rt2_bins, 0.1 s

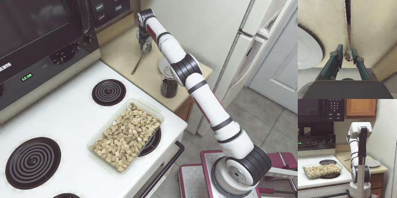R 626 -701 1006, 4 -28 -96, 87 -46 17, 25. Camera 649 207 1780, -3 -58 -81, -100 5 0

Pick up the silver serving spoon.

0 131 125 123 128 129 131 201
